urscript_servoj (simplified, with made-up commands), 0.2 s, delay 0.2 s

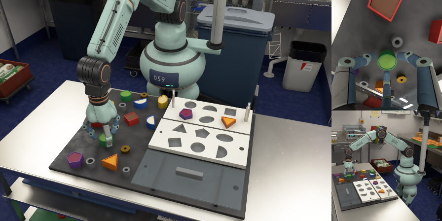R joints 4 49 71 0 56 -105, 617 -41 40, 0 0 -100, -19 98 0, 56, tips 0 -36 146, 31 18 146, -31 18 147. Torso joints 314. Base. Camera 1255 361 711, -76 -23 -61, -29 96 0
servoj([0.0654, 0.8476, 1.2443, 0.0075, 0.9719, -1.8310])
rq_move(154)
set_thumb([0.000, -0.036, 0.146])
set_index([0.031, 0.018, 0.146])
set_middle([-0.031, 0.018, 0.147])
set_torso([0.314])
set_base([0.000, 0.000, 0.0000])

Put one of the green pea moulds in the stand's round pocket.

rq_move(178)
set_thumb([0.000, -0.030, 0.146])
set_index([0.025, 0.014, 0.146])
set_middle([-0.024, 0.014, 0.147])
